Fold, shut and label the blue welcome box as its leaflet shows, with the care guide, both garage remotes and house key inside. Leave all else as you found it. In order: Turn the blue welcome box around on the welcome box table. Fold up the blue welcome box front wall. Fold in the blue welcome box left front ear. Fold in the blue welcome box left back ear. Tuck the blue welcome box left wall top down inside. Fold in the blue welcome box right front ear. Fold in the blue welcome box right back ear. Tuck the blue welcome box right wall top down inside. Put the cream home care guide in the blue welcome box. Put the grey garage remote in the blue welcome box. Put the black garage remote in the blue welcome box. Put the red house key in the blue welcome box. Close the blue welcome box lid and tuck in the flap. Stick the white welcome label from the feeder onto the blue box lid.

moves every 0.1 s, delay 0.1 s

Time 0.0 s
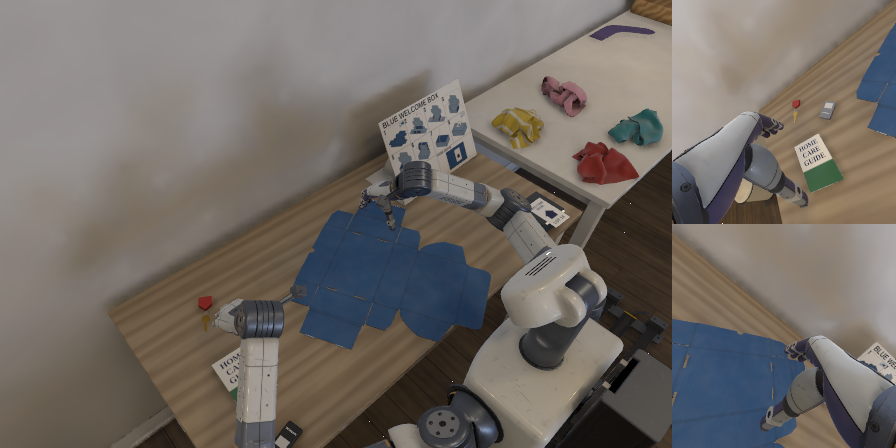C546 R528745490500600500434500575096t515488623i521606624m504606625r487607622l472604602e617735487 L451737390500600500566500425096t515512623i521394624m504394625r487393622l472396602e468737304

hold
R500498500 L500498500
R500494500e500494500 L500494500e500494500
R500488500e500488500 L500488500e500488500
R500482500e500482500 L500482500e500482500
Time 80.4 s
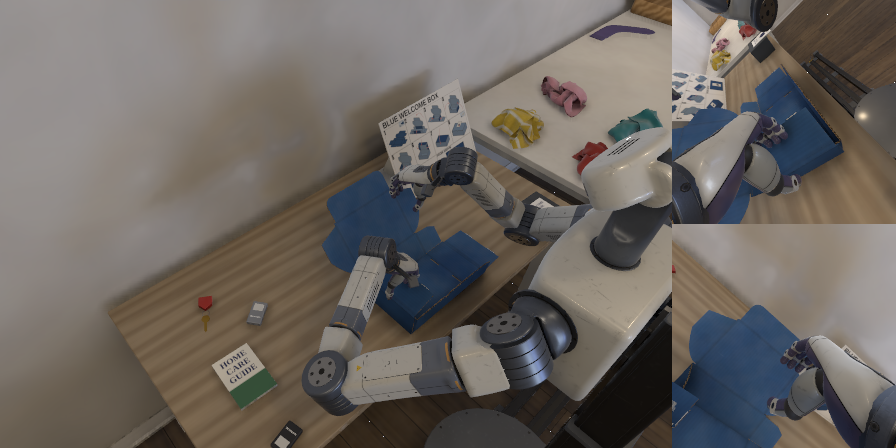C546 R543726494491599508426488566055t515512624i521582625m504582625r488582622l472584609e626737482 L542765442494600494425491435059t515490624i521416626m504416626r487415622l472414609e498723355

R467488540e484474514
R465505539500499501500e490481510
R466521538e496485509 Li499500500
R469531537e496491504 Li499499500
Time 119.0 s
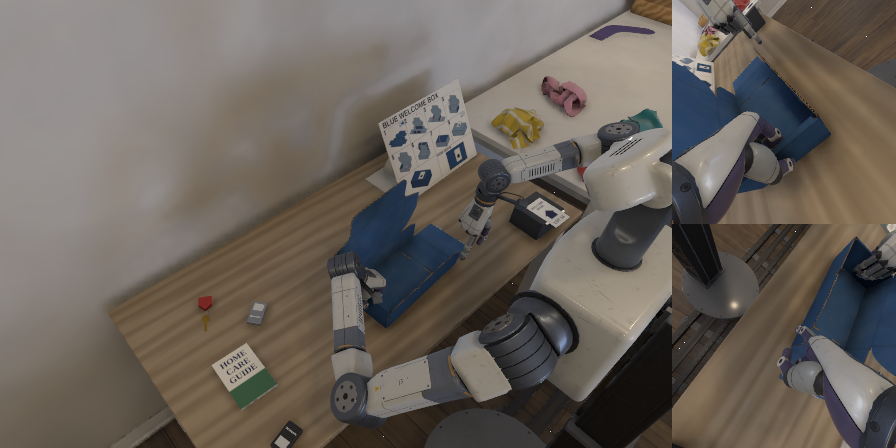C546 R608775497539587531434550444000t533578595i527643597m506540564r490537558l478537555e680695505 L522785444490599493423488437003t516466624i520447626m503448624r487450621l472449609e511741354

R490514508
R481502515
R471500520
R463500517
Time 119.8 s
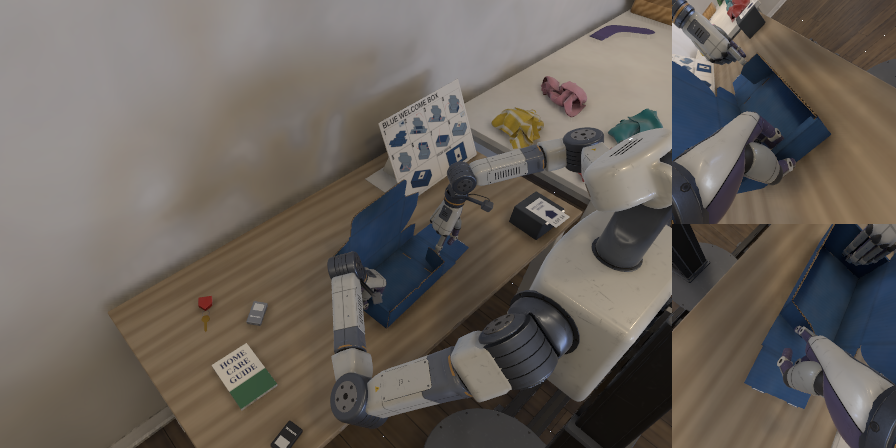C546 R586778501539587531434550444000t533578595i526642598m506540564r490537558l478537555e658699508 L522785444490599493423488437003t516466624i520447626m503448624r487450621l472449609e511741355

R480501469i497502497
R490502466i501504495
R497501470i505504494
R500501481500499500500i509504495
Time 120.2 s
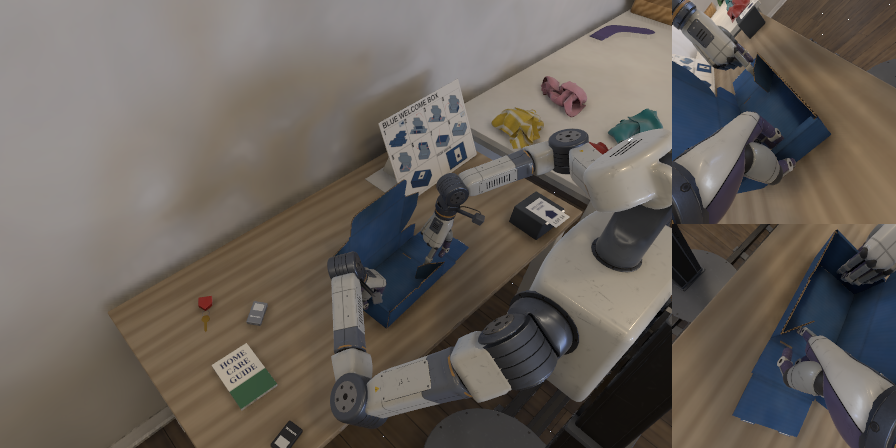C546 R582778488539587532433550445000t533578595i524645595m506540564r490537558l478537555e652701507 L522785444490599493423488437003t516466624i520447626m503448624r487450621l472449609e511741355

Ri510502497
Ri509499501
Ri504495505
Ri498495507
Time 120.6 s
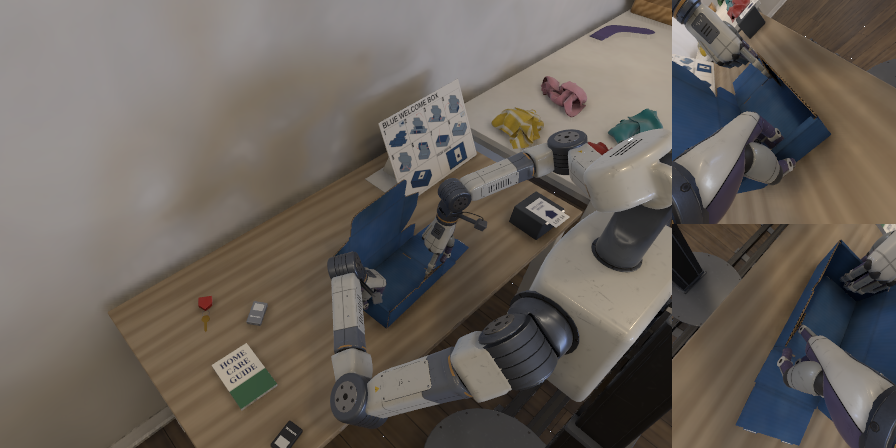C546 R582778486539587532434550444000t533578595i533645594m506540564r490537558l478537555e652701507 L522785444490599493423488437003t516466624i520447626m503448624r487450621l472449609e511741355

R499501503i492495506
R498501517499500501500i490495505
R498500534i490501499
R504499546498500502500i494503496
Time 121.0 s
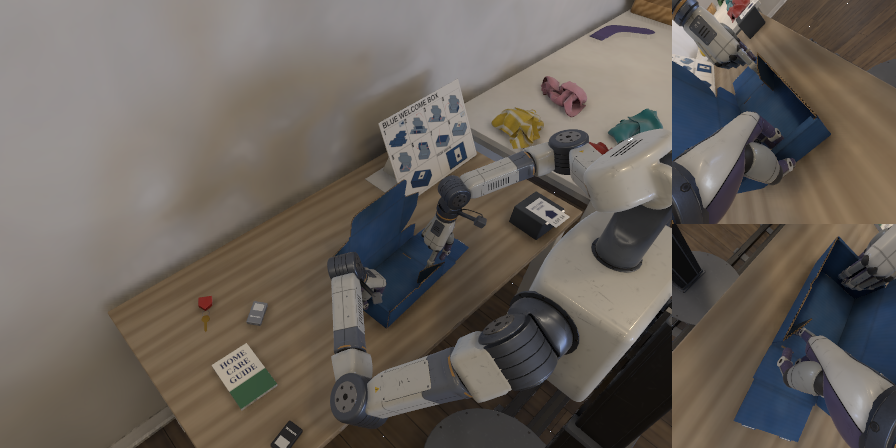C546 R582777492538587531433549444000t533578595i523640601m506540564r490537558l478537555e654700507 L522785444490599493423488437003t516466624i520447626m503448624r487450621l472449609e511741355

R511499550497500503500i501503496
R516500553497499503500i506503497e523495500
R518501555497499503500e518495500
R513501555497499503500e510497500
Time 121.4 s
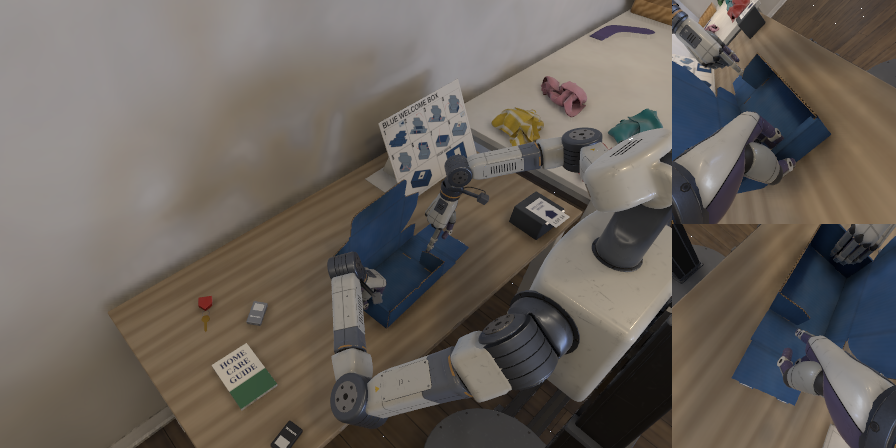C546 R588777513533590528432543441000t533578595i525643597m506540564r490537558l478537555e662699507 L522785444490599493423488437003t516466624i520447626m503448624r487450621l472449609e511741354

R507502556498499503500i502503496
R492502554498499503500i501502497
R478503549498500503500
R468504538498500502500
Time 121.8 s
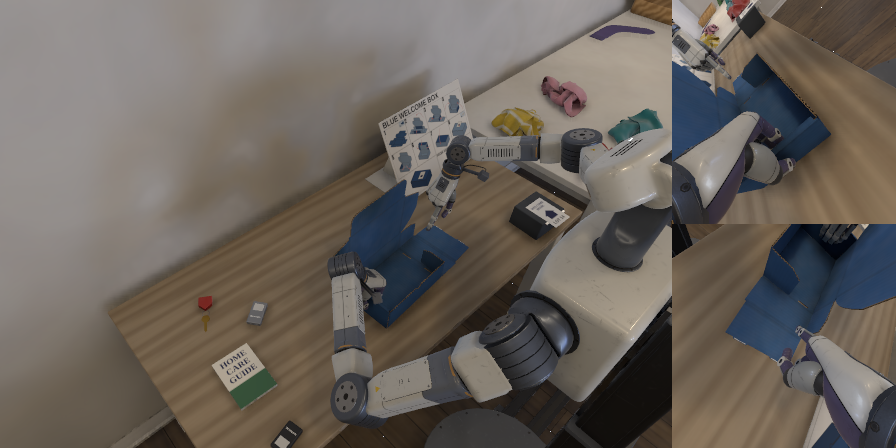C546 R586777535529593524430538440000t533578595i527645596m506540564r490537558l478537555e656701507 L522785444490599493423488437003t516466624i520447626m503448624r487450621l472449609e511741355

R465505526498500502500i500502497
R468505504
R473505486500501501500e482501498
R480505482500501501500
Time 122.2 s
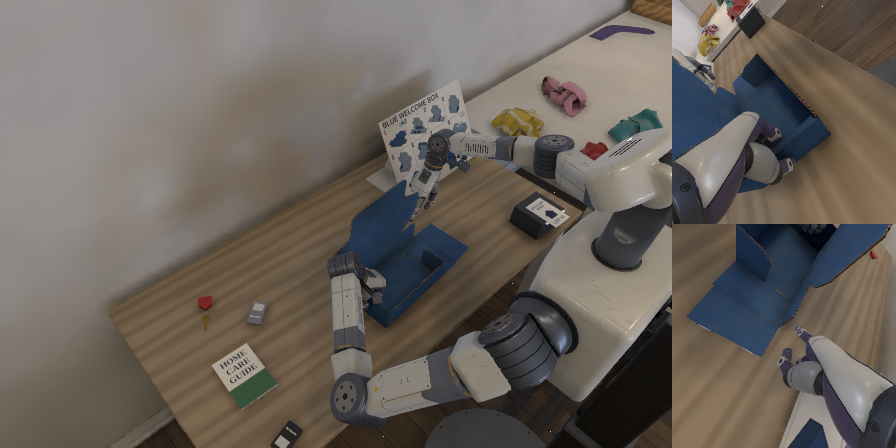C546 R574779538527594522429535439000t533578595i527644596m506540564r490537558l478537555e642703505 L522785444490599493423488437003t516466624i520447626m503448624r487450621l472449609e511741355

R488503486500501501500
R503503484500504499500
R517503478501508498500
R524504472501512498500
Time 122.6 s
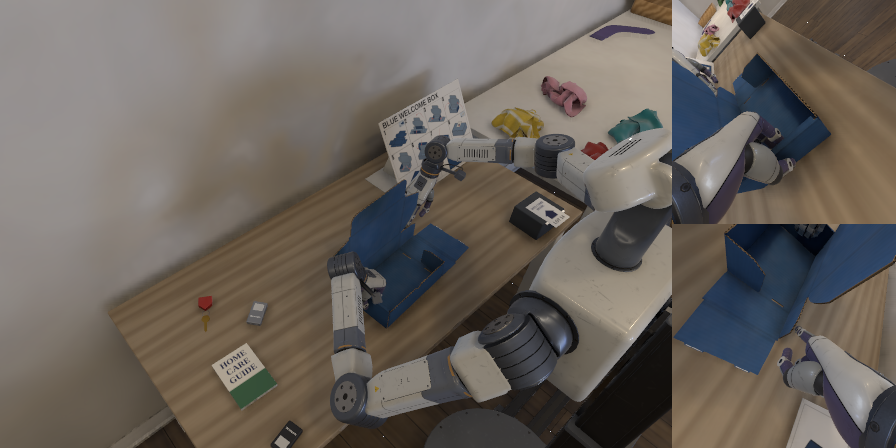C546 R575780530529593521425536444000t533578595i527644596m506540564r490537558l478537555e648703506 L522785444490599493423488437003t516466624i520447626m503448624r487450621l472449609e511741355

R524504468501515498500i501503496
R519505466500517499500i502504495e532493502
R514506464500518499500i503503495
R508505463499519500500i505503495
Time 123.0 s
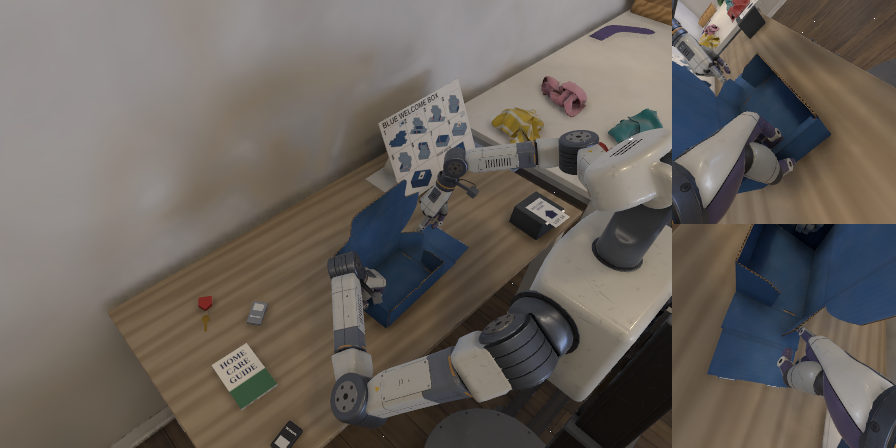C546 R584781516534593515415537464000t533578595i526647592m506540564r490537558l478537555e662700507 L522785444490599493423488437003t516466624i520447626m503448624r487450621l472449609e511741355

R503505462499520500500i506502497
R496505462499520500500i505497503
R489504461499520499500i503494507
R479504464500519499500i500493509
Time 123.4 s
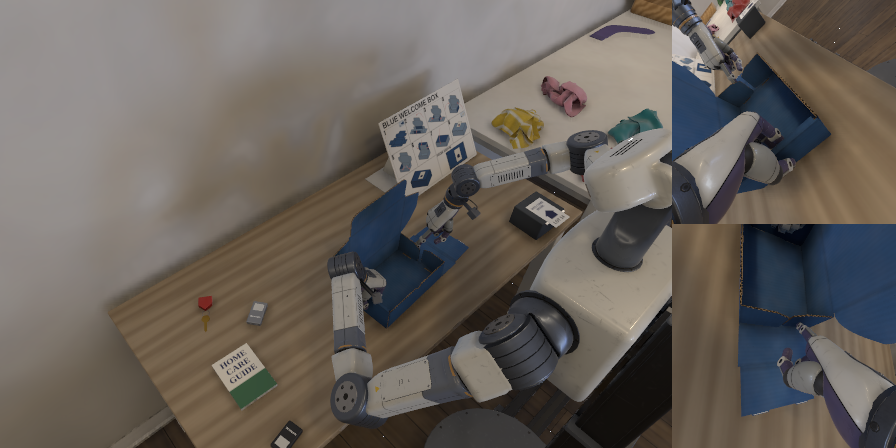C546 R583782499537593504408537489000t533578595i530645595m506540564r490537558l478537555e664702507 L522785444490599493423488437003t516466624i520447626m503448624r487450621l472449609e511741355

R472504469500518500500i496492509
R467503477500517500500i493494507e470507499
R468503486499514500500i492498502
R478502494499509500500i493506494
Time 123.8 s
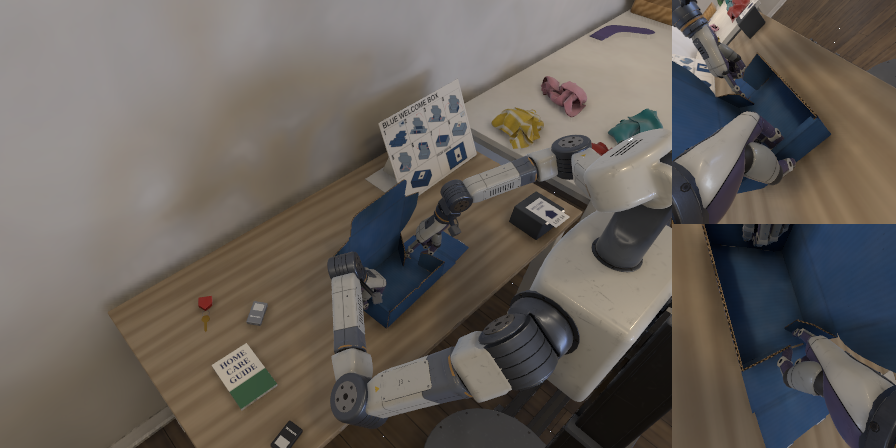C546 R571783488537593495408537512000t533578595i524636605m506540564r490537558l478537555e653705506 L522785444490599493423488437003t516466624i520447626m503448624r487450621l472449609e511741355

Ri497507492
Ri502506493
R498501501i508504496
Ri510504496
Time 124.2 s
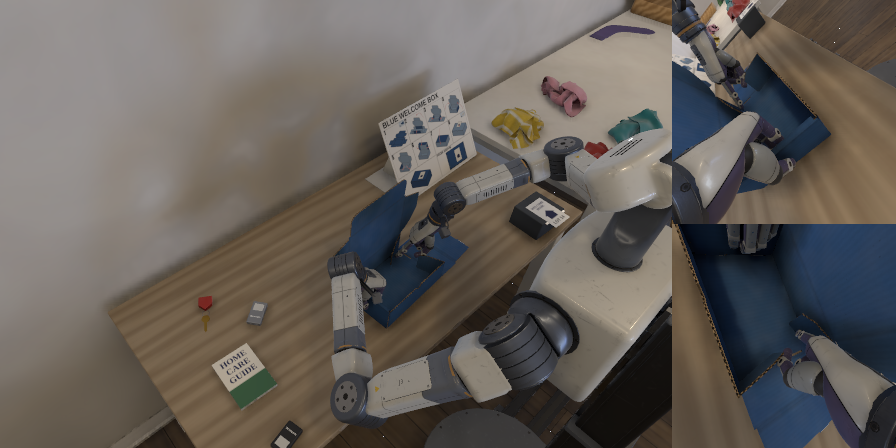C546 R570783488536593493408537515000t533578595i524641600m506540564r490537558l478537555e651705506 L522785444490599493423488437003t516466624i520447626m503448624r487450621l472449609e511741355

R499501501i510503496
R509494502500499500500i509503495
R522485503500499501500i503503495
R530479509501497504500i496504495
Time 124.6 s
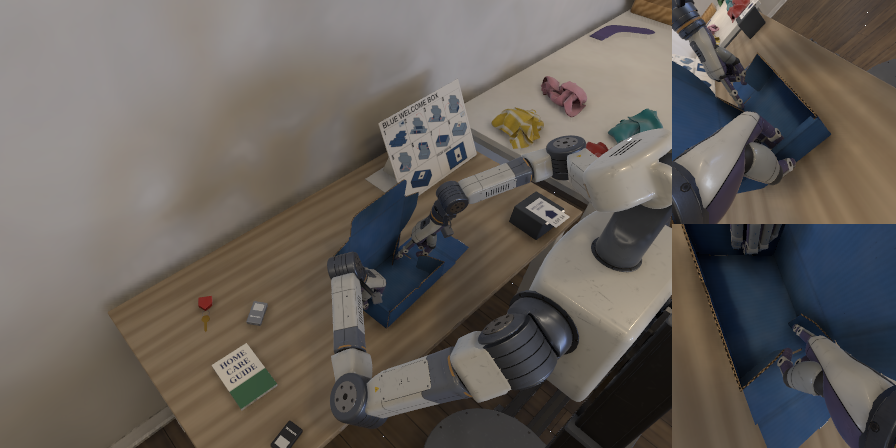C546 R574780488536593494408536514000t533578595i535644596m506540564r490537558l478537555e656704507 L522785444490599493423488437003t516466624i520447626m503448624r487450621l472449609e511741355

R533478516501493506500i490504495
R531483522500488506500i490504494
R527490524499484505500i496501498
R525494526499482504500i501501499
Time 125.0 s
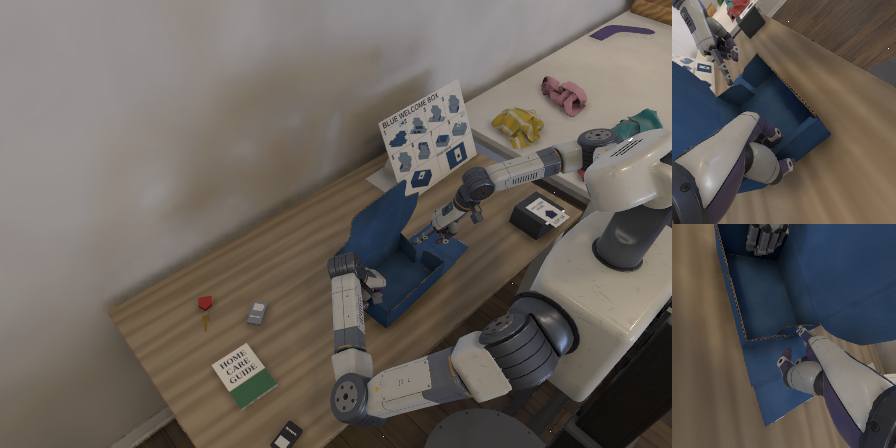C546 R587773496528596500404528499000t533578595i524646594m506540564r490537558l478537555e675698506 L522785444490599493423488437003t516466624i520447626m503448624r487450621l472449609e511741355

R524495526499482504500e529489494
R526498527499482505500i502501498e527490493
R530502528499482506500i501499501
R534509529498484506500i501500500
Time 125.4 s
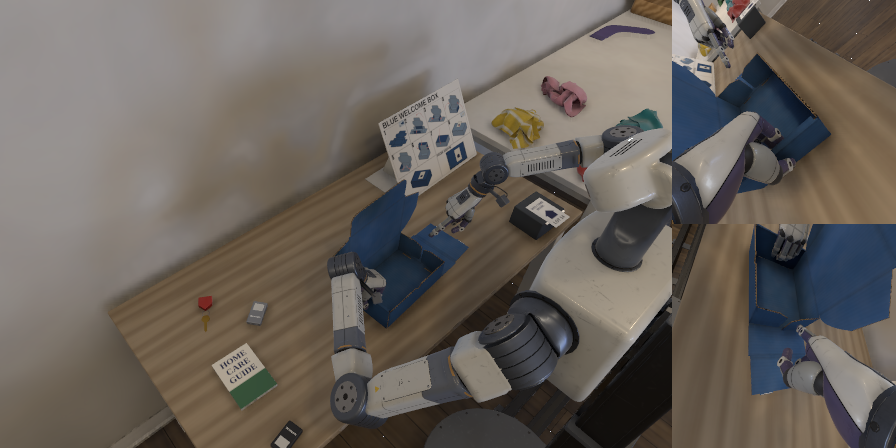C546 R598771506520598505406520474000t533578595i527645595m506540564r490537558l478537555e687694502 L522785444490599493423488437003t516466624i520447626m503448624r487450621l472449609e511741355

R538517530497486507500
R539522530496487508500
R540525530496488508500i500500499
R538527528496489508500
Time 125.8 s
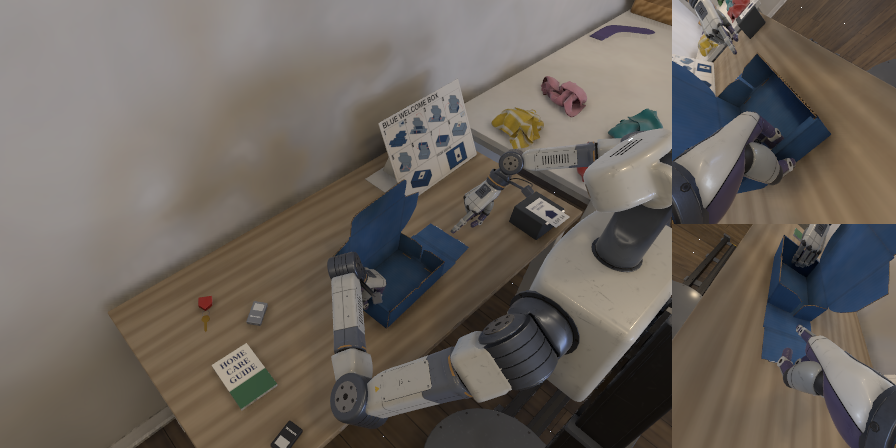C546 R615779518508600503411508456000t533578595i527646594m506540564r490537558l478537555e697696498 L522785444490599493423488437003t516466624i520447626m503448624r487450621l472449609e511741355

R535529525497490507500i500500499
R522533517498493505500i500503496
R507537507e488514503
R499528502i500503496
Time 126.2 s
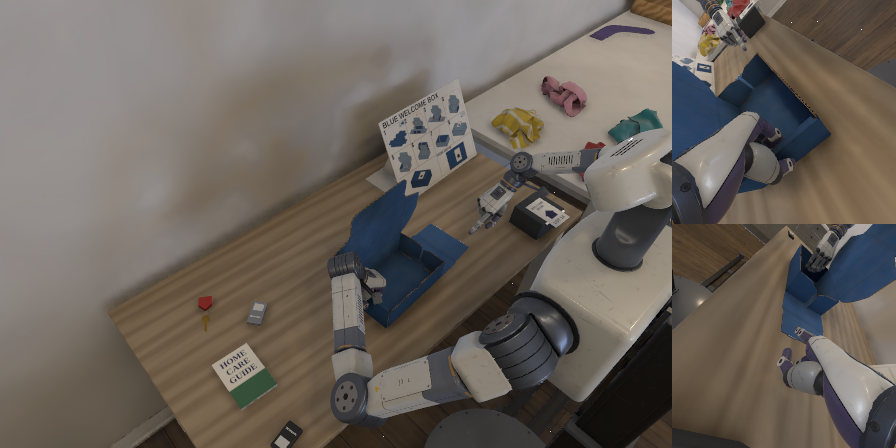C546 R625793525500600500415500447000t533578595i527645595m506540564r490537558l478537555e695701497 L522785444490599493423488437003t516466624i520447626m503448624r487450621l472449609e511741355

R497512501i500501499
hold
hold
hold
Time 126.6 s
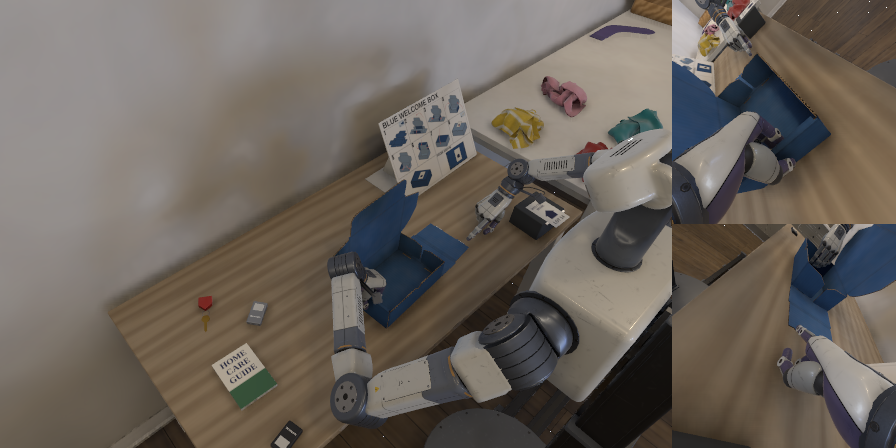C546 R625795525500600500415500447000t533578595i527646594m506540564r490537558l478537555e694702498 L522785444490599493423488437003t516466624i520447626m503448624r487450621l472449609e511741355

L499507499
L498501499498500499500
L496496502495500495500
L494491505491499491500
L493487507488499488500
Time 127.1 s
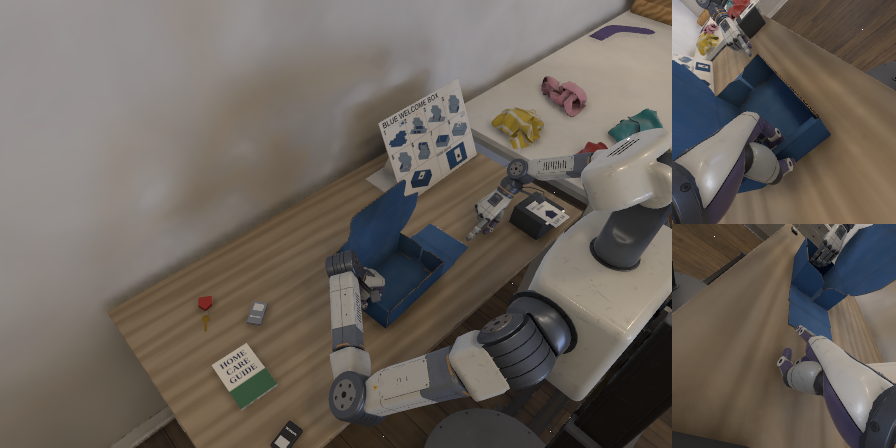C546 R624796525500600500415500447000t533578595i527646594m506540564r490537558l478537555e694702498 L521784444495599488423489438004t516466624i520447626m503448624r487450621l472449609e510740359

R501500500 L493487508487500488500
L492488508487500487500
L493489507488500488500
L495493505492500492500
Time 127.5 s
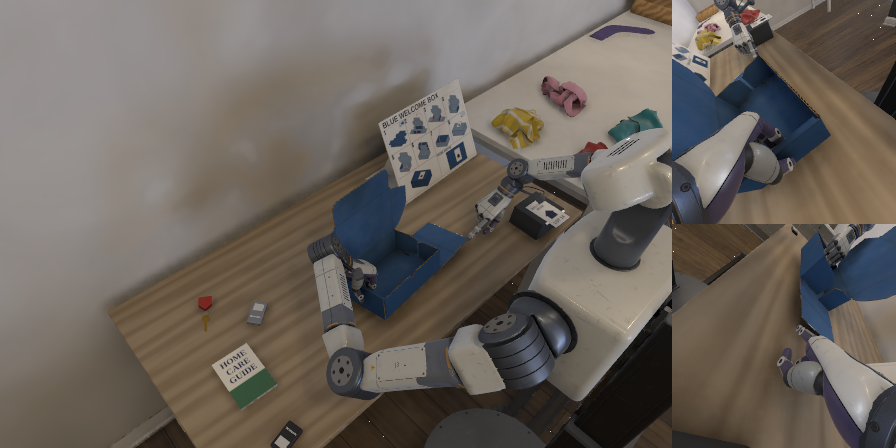C546 R624795525500600500415500447000t533578595i527646594m506540564r490537558l478537555e694702498 L519778447513595471421492439004t516466624i520446626m503448624r487450621l472449609e510736372

hold
hold
hold
hold
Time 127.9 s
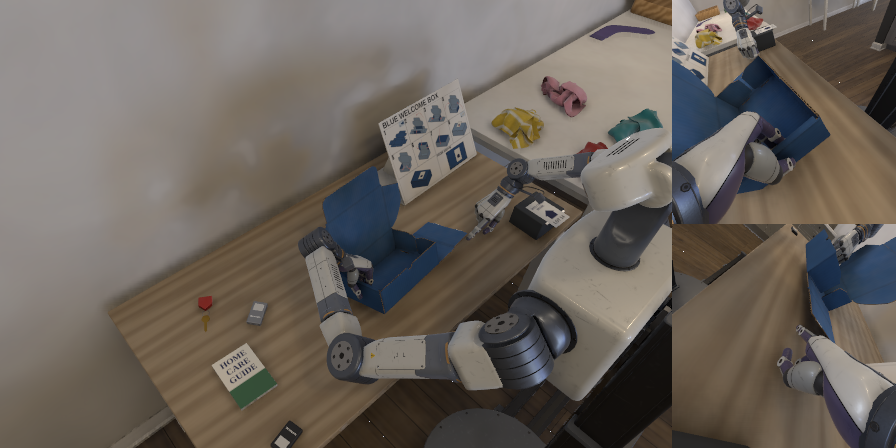C546 R624795525500600500415500447000t533578595i527646594m506540564r490537558l478537555e694702498 L518777447517593466421493440004t516466624i520446626m503448624r487450621l472449609e510735374

L500500500
R498501500
R488500497500499500500
R478500495500499501500
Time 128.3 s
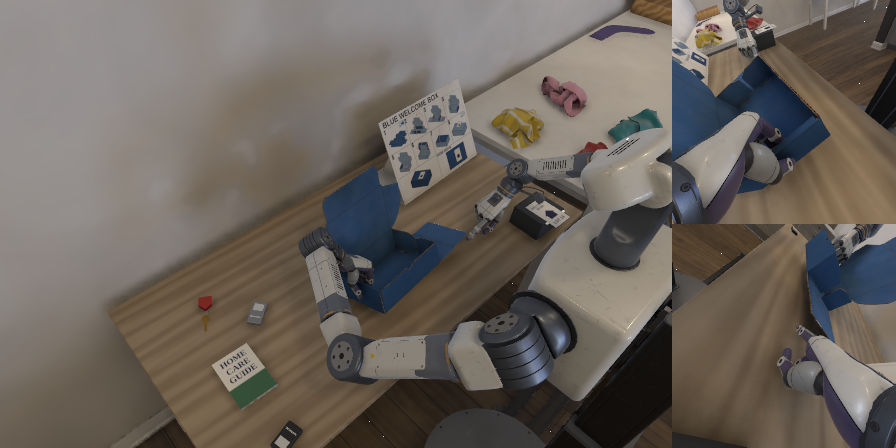C546 R623796525500600500415500447000t533578595i527646594m506540564r490537558l478537555e693703498 L518777447517593466421493439004t516466624i520446626m503448624r487450621l472449609e510735374

R475501495499499502500 L500501500
R478502497498499502500 L501502499501500502500
R484503500498499503500 L504506496506500507500
R489503502498499503500 L507510493511500511500
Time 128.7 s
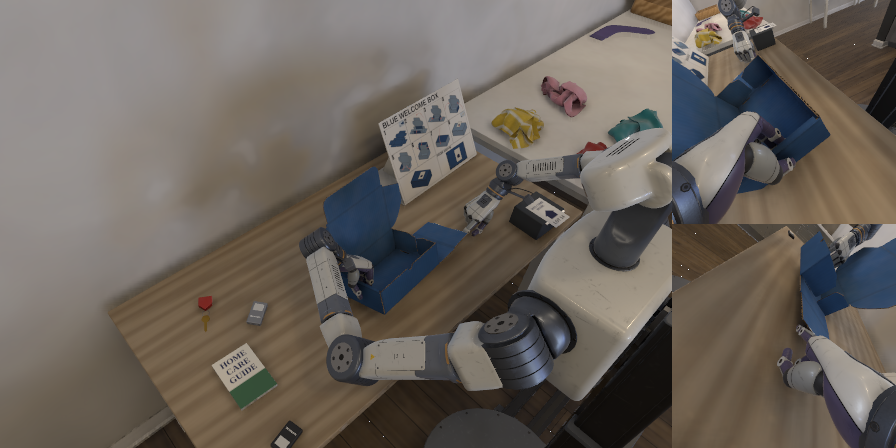C546 R613796523497600498416496446000t533578595i527646594m506540564r490537558l478537555e688706500 L519778447514594469421492439004t516466624i520446626m503448624r487450621l472449609e510736371

R494501501 L508513491513500514500
R497499500500500501500i500500499 L508513491513500514500
R497498500499500502500i500502497 L508514493512500512500
R496495501498500504500i501503496 L506514495510500509500
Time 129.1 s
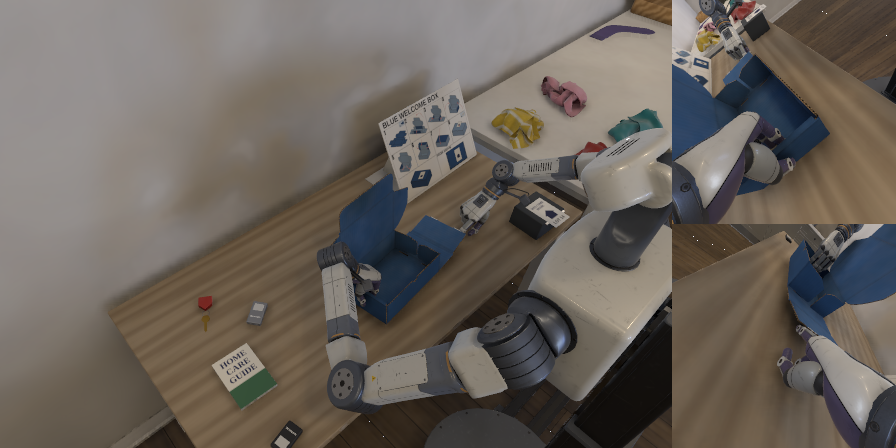C546 R611796524495600496417493445000t533578595i527646594m506540564r490537558l478537555e686707500 L521783444495599487423488437004t516466624i520446626m503448624r487450621l472449609e510740358

R492490500497498506500i500499500 L504513497505501505500
R490485500496497506500i500498502 L501513498i499518491r501501500
R488482498496496504500i499497503
R488481497498496502500i499495505 L501513498499500500500
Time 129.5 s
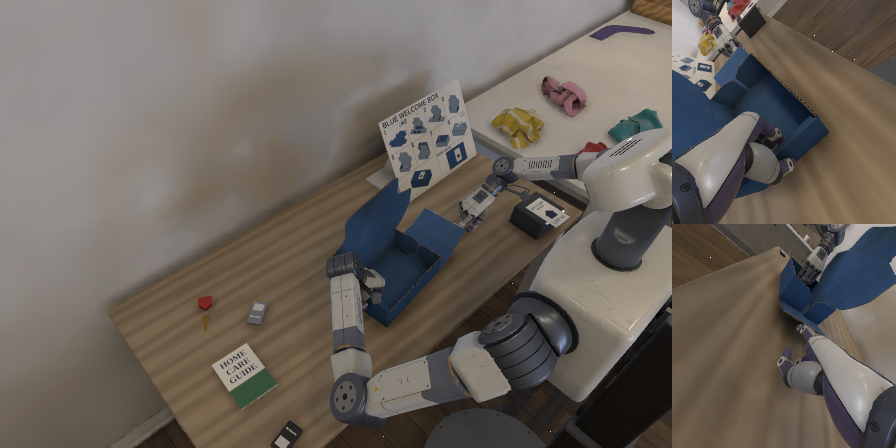C546 R608790523487599491420485443000t533578595i527645595m506540564r490537558l478537555e685707500 L522785444490599493423488437003t517467624i523448625m503450623r488451620l472449609e511741355

R487480495499496501500i499494507e499491503
R488478493499496501500i499496505e498490504 Li496515493m501504498r500501500
R486477490500496499500i499496505
R484476488501495498500i499500501
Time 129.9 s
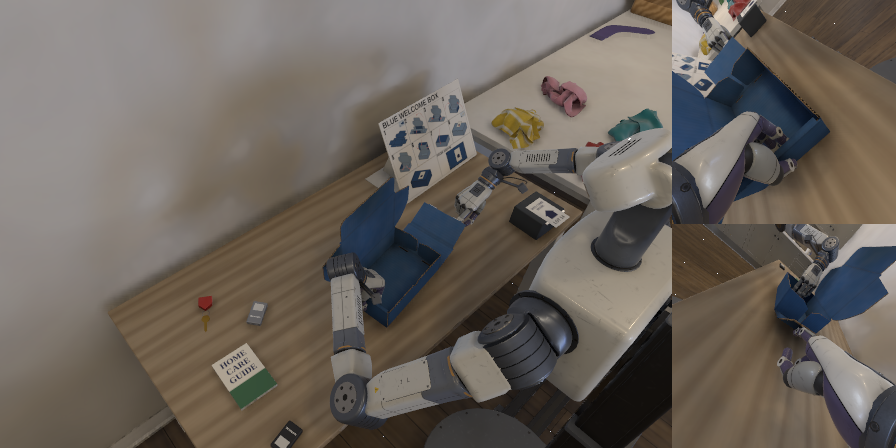C546 R602781520487599490423484438000t533578595i526638603m506540564r490537558l478537555e685704501 L521785444490599494424488436003t518468624i524449625m504451623r488452620l472449609e511741354

R481474486503494496500i500505495
R480473484505494494500i502509490
R478474481506495492500
R477477480507495492500i504507491
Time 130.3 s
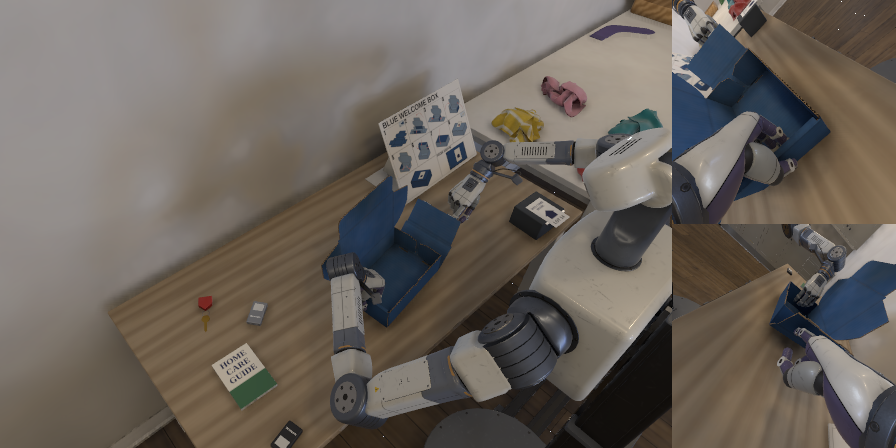C546 R595770513496600496428494431000t533578595i526643598m506540564r490537558l478537555e682699504 L522785444490599494424488436003t518468624i525449625m504451623r488452620l472449609e511741354

R477481481507496493500i504507491e484488507
R480485484507497494500i504505492e483487507
R488491490504498496500i501502497e490492504
R495496497i498498502 L501511497
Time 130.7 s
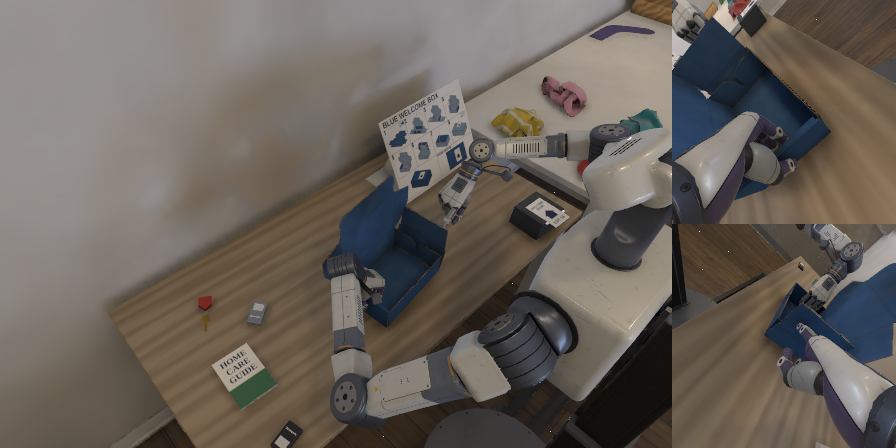C546 R588764507504600505431507428001t533578595i530648591m506540564r490537558l478537555e676694506 L522785444490599494424488436003t518468624i525449625m504451623r488452620l472449609e511741354

R499500500i495493509
Ri493492509
Ri494494507
Ri496497504
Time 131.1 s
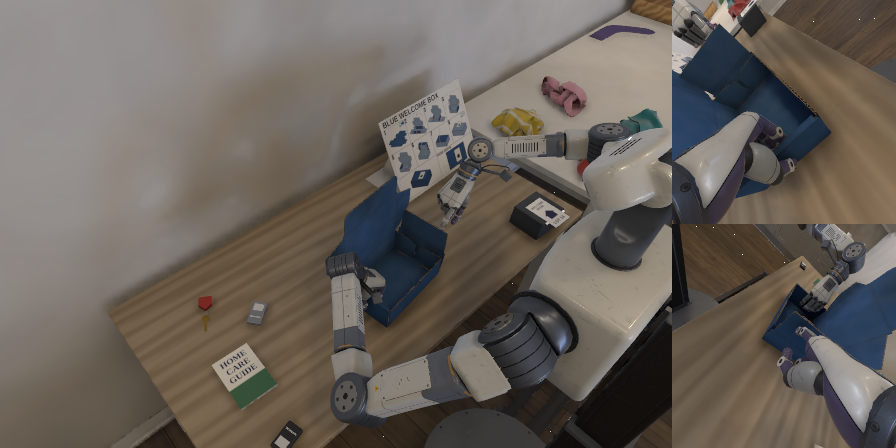C546 R588764507504600505431506428000t533578595i523639601m506540564r490537558l478537555e676694506 L522785445490599494424488436003t518468624i525449625m504450623r488452621l472449609e511741354

Ri500500501
R499500499i505504496
R499500499500500499500i509507491
Ri511506492
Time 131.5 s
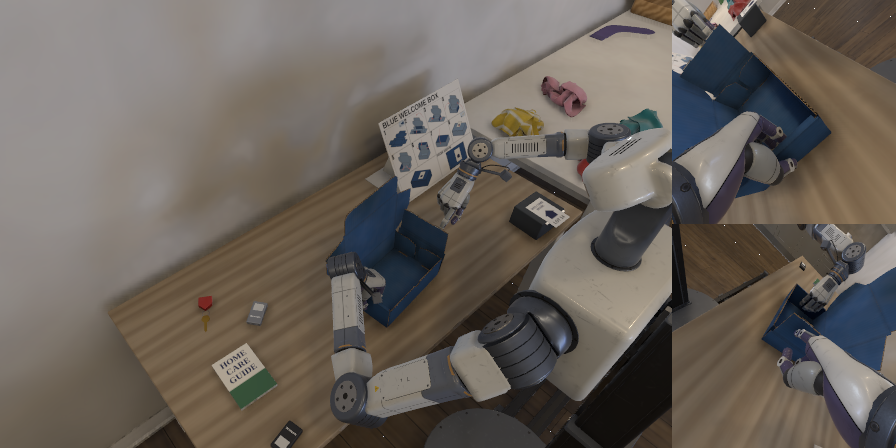C546 R588764507505600505431507428000t533578595i527641600m506540564r490537558l478537555e676694506 L522785445490599494424488436003t518468624i525449625m504450623r488452621l472449609e511741354

Ri509506491
Ri504506491
Ri497505494
Ri490500501
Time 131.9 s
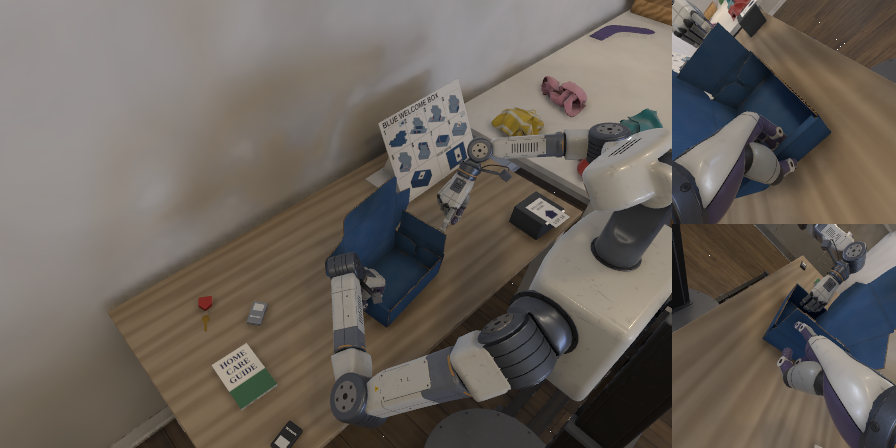C546 R588764507505600505431507428001t533578595i534648590m506540564r490537558l478537555e676694506 L522785445490599494424488436003t518468624i525449625m504450623r488452621l472449609e511741354

Ri490497505
Ri489495507
Ri492495506
Ri496495506
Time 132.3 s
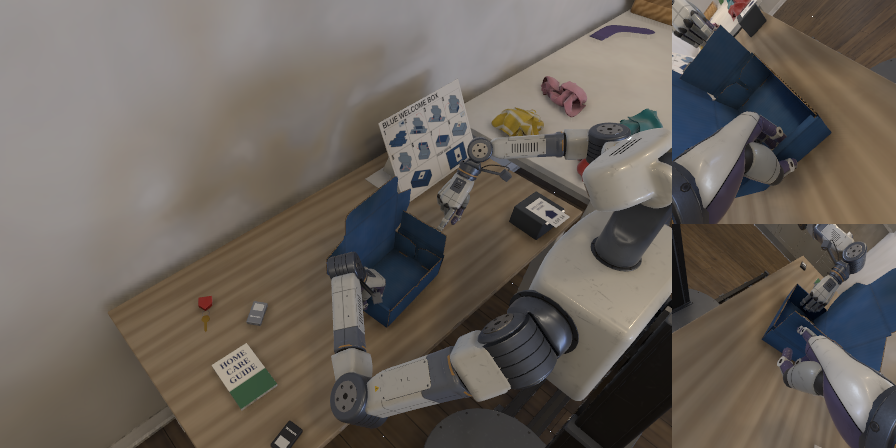C546 R588764507505600505431507428000t533578595i520643597m506540564r490537558l478537555e676694506 L522785445490599494424488436003t518468624i525449625m504450623r488452621l472449609e511741355

Rt501491509i498492508m500499505r500500501
Rt498468525i501484514m500502526r500496514l501497505
Rt490440531i502476518m499530554r499512549l501499529
Rt486427520i501475516m499553553r496550562l498524551
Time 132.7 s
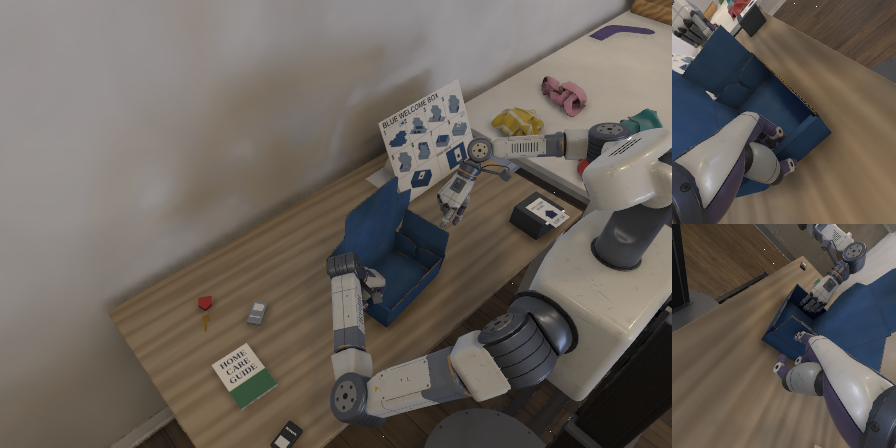C546 R588764507505600505431507428009t532561612i519630610m506539581r490534567l479535558e676694506 L522785445490599494424488436003t518468624i525449625m504450623r488452621l472449609e511741355

Rt487446507i501483510m499562533r498567546l491562543
Rt490465497i501491505l491566518
Rt494483496i501494503m500520500l497544496
Rm500512498r500512498
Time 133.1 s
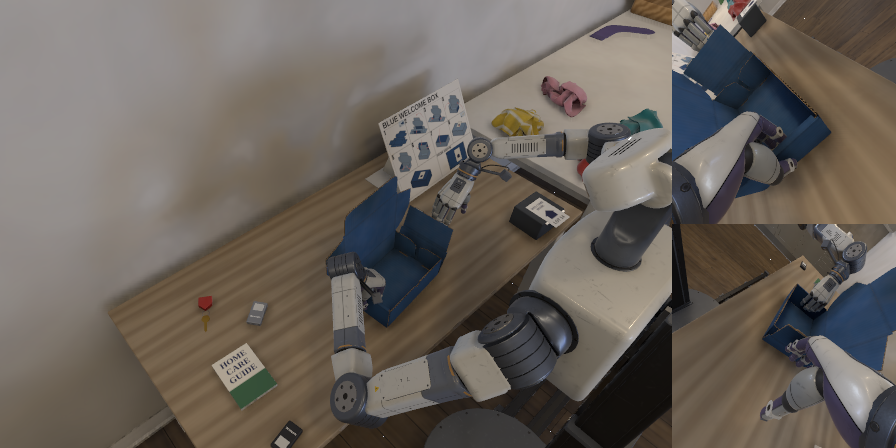C546 R588764507505600505431507428096t516492624i521608623m504603626r488599623l470599605e676694506 L522785445490599494424488436003t518468624i525449625m504450623r488452621l472449609e511741354

R497500500t499506500i500492502m500496499r500498498l502489504
R490496499500499500500t500515501i500488501m500489500r500492499l501492504
R483492498t500515501i500489500m500488500r500490499l501492503
R480490497501498499500t500512500i500493499m500488500r500489500l501494501
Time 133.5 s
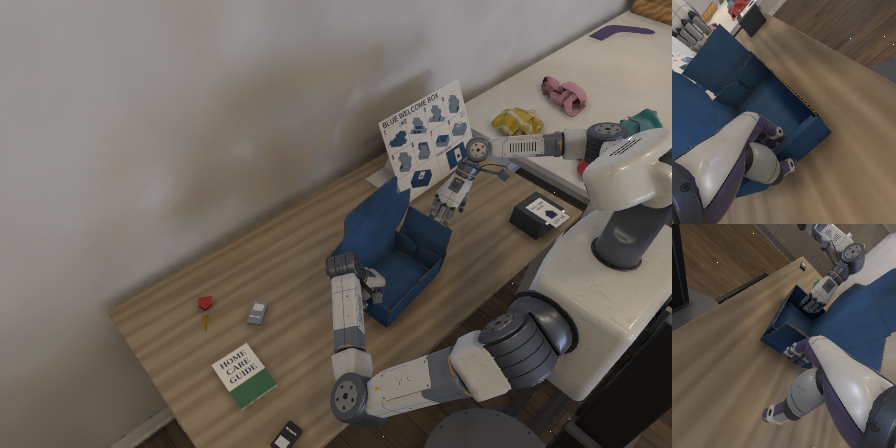C546 R585762506505600505432507427077t515503625i521594626m504596625r488594622l472593608e673694507 L522785445490599494424488436003t518468624i525449625m504450623r488452621l472449609e511741354

R480490496501498499500t500504500i500491499m500488500r500495500
R480490495501498499500t500504500i500495500m500495500r500495500l500496501
R481493493i500495500m499495500r500496500
R483496489t500503500i500499500m499500500
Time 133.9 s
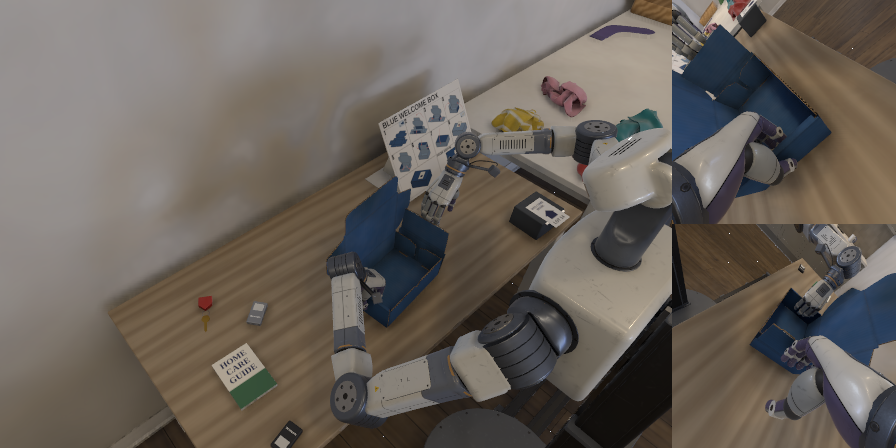C546 R577758504506600506434509425063t515508625i521587625m504586625r488587622l473587609e666694508 L522785445490599494424488436003t518468624i525449625m504450623r488452621l472449609e511741355

R484498486t500509500i500496500m500497500
R484500484t501516499i500492500m500496500
R484501484i500492500m500495500e487498501
R484501484t500493500i500501500m500502500e487497501
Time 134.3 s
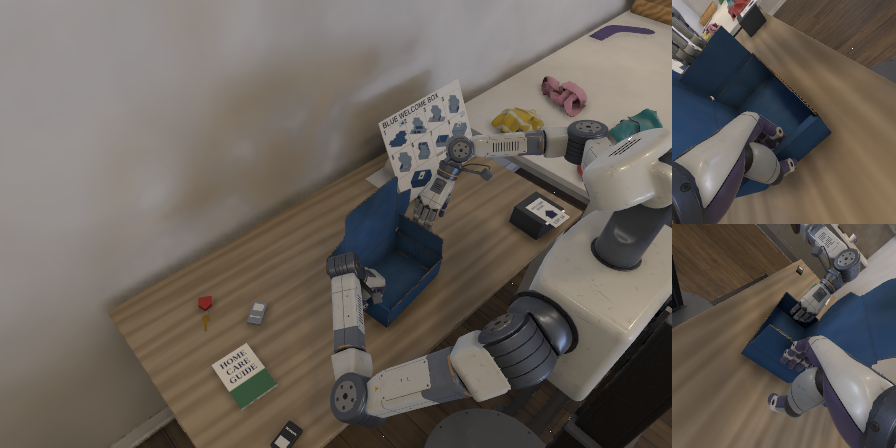C546 R571757498506600506434509426047t516520624i521581625m504581625r488585622l473587609e662694508 L522785445490599494424488436003t518468624i525449625m504450623r488452621l472449609e511741354

R485501484
R485505484i500505500m500505500
R485508485m500505500
R486511485
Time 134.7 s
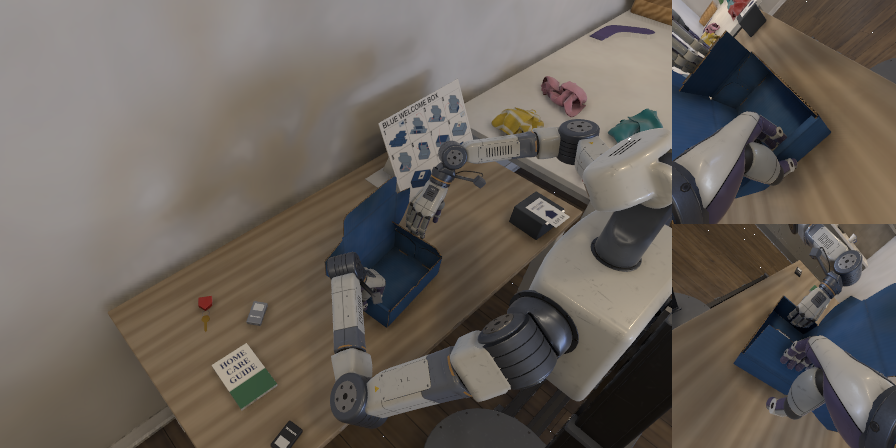C546 R565759491506600506434509426058t515510625i521584625m504582625r488585622l473587609e655694508 L522785444490599494424488436003t518468624i525449625m504450623r488452621l472449609e511741354

R487513486
R488515488m500505500
R489517490
R492520492
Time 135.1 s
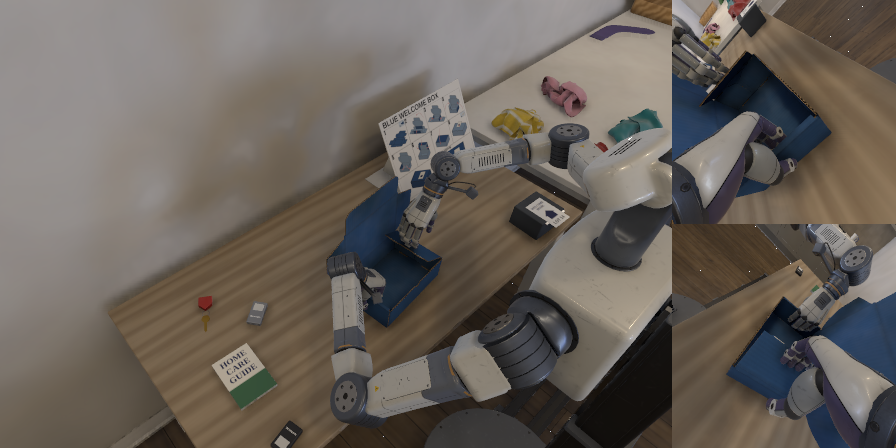C546 R560765486506600506434508426059t515510625i521582625m504585625r488585622l473587609e650698508 L522785445490599494424488436003t518468624i525449625m504450623r488452621l472449609e511741355

R495522495i500502500e493507498
R497523498m500501501
R499521501i500502500
R500514502i500502500
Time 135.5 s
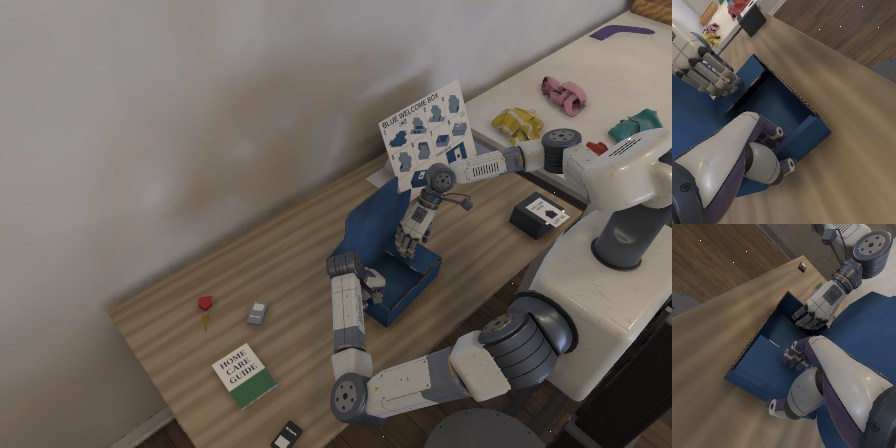C546 R559773484506600506434508426060t515509625i521584625m504586625r488585622l473587609e648701507 L522785445490599494424488436003t518468624i525449625m504450623r488452621l472449609e511741355

R499505501i500501500m499500500
Ri500499500
Ri500499500m500499500
Rt500501500r500499500l500499500
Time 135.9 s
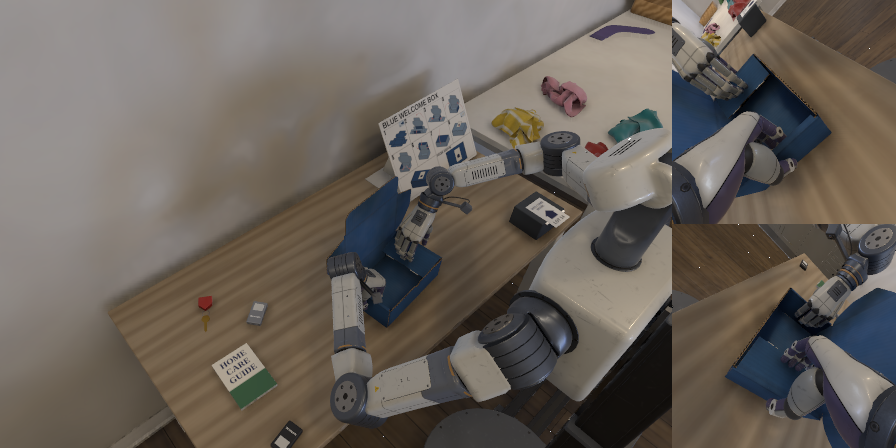C546 R559774484506600506434508425060t515509625i521584625m504586625r488585622l473587609e648702507 L522785445490599494424488436003t518468624i525449625m504450623r488452621l472449609e511741355

R499503500t500505500i500495500m500495500r500495500l500495500
R498507500m500495500
R498509500i500495500m500495500r500495500l500496500
R498510500t500504500i500495500m500495500r500495500l500496500
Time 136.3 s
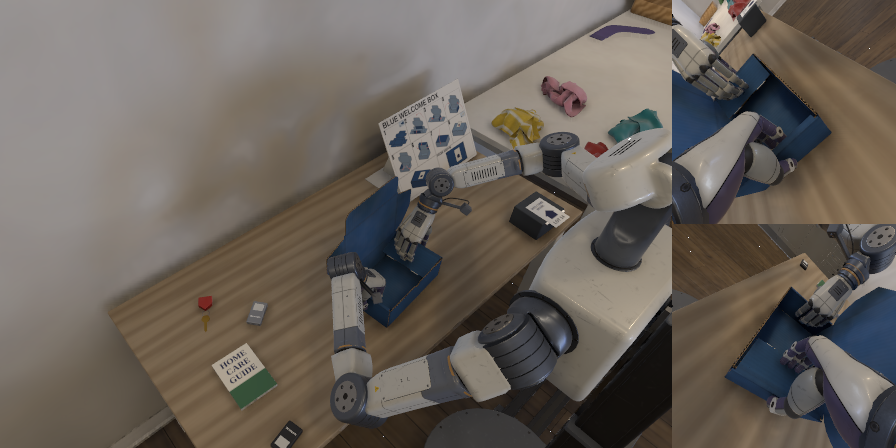C546 R559776484506600506434508425052t515513625i521579625m504581625r488580622l473582609e647703506 L522785445490599494424488436003t518468624i525449625m504450623r488452621l472449609e511741355

R499509501t500499500i500495500m500495500r500495500l500495500
R499509501i500495500m500495500r500495500
R500510502i500495500m500495500r500495500l500496500
R501510503i500495500m500495500r500495500l500495500
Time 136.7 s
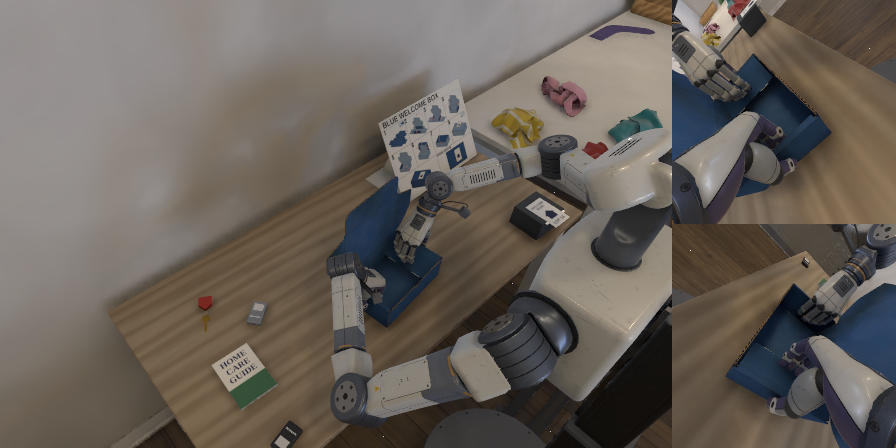C546 R559779484506600506434508425047t515512625i521574625m504575625r488574622l473576609e647705506 L522785445490599494424488436003t518468624i525449625m504450623r488452621l472449609e511741355

R502510504t500508499i500497499m500499500l500496500
R503510505m500501500
R504508506t500509499i500497499m500499500r500497500l500497500
R503506506501500499500t500506500i500496500r500497500l500497500
